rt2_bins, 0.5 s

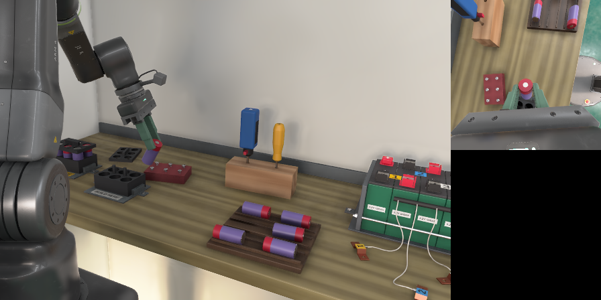R 504 83 159, 18 -32 -93, -96 -27 -9, 29. Base. Camera -277 -483 477, 85 40 -33, 43 -90 4

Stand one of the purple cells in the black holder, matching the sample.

0 139 211 129 58 120 136 254 128 128 128
